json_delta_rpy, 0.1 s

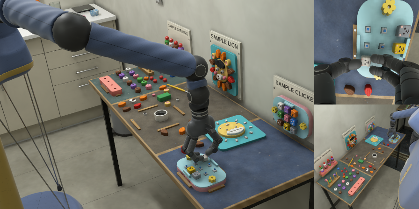R 336 -1011 844, 0 0 -100, -94 33 0, 17, tips 0 -22 159, 15 17 160, -15 17 160. Base. Camera -620 -1880 1735, 59 67 -45, 71 -70 -11

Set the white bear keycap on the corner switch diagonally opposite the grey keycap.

{"arm": {"position": {"x": 0.1, "y": -0.2, "z": -0.3}, "grip": 0.13, "thumb": {"thumb_x": 0.0, "thumb_y": -3.0, "thumb_z": 0.0}, "index": {"index_x": 0.0, "index_y": 3.0, "index_z": 0.0}, "middle": {"middle_x": 0.0, "middle_y": 3.0, "middle_z": -0.1}}}
